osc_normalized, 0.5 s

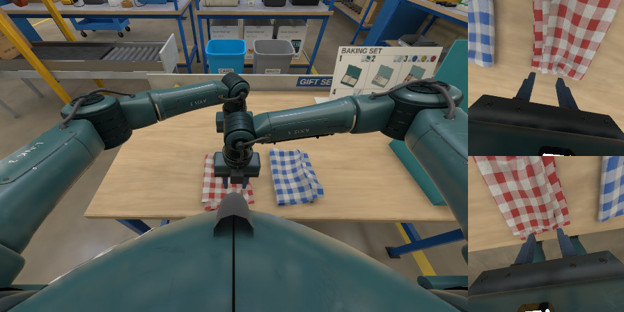R 358 -4 94, 0 4 -100, 1 -100 -4, 42. L 520 -2 93, 0 0 -100, -3 100 0, 42. Base. Head 0 52. Camera 105 0 544, 62 0 -78, 0 -100 0

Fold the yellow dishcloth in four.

[0.000, 0.000, 0.000, 0.000, 0.000, 0.000, 0.23, -0.025, 0.289, 0.016, 0.016, -0.028, 0.000, 0.24, 0.000, 0.000, 0.000, 0.000, 0.000]
